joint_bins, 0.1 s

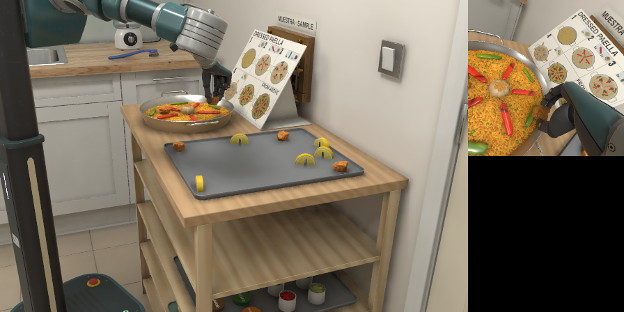R joints 52 69 -76 124 38 -53 51, 464 -191 100, 0 0 -100, 96 27 0, 28, tips 15 24 124, 24 67 125, 6 67 126, -10 41 58, -22 42 52. Torso joints 803. Base. Camera -541 -1327 519, 64 66 -38, 72 -69 1

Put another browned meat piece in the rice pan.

122 121 127 124 117 126 136 33 128 128 128 128 128 128 128 128 128 128 128 128 128 128 128 128 128 128 128
